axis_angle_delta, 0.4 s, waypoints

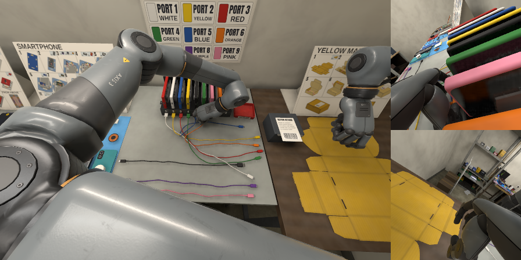R 483 -347 166, 3 -8 -100, -98 -21 -1, 13, tips 17 26 108, 26 67 109, 6 44 75, -13 40 67. L 527 119 16, 17 11 -98, 50 -86 -1, 3, tips 17 -31 108, 25 -57 109, 6 -45 64, -14 -44 56. Base. Head 18 58. Camera 115 21 576, 51 17 -84, 31 -95 0

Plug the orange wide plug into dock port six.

right position: 0.1 0.0 0.0; rotation: -0.36 0.93 0.01 0.1; gripper: 1.3; thumb: 0.0 0.0 0.0; index: 0.0 0.0 0.0; middle: 0.0 0.0 0.0; ring: 0.0 0.0 0.0
left position: 1.0 0.3 -0.1; rotation: 0.21 -0.96 -0.19 0.2; gripper: 0.0; thumb: 0.5 -1.8 -0.9; index: -0.1 1.8 -1.3; middle: 0.0 0.0 -0.1; ring: 0.0 0.0 0.0
base: 0.0 0.0 0.0
head: 0.1 0.0
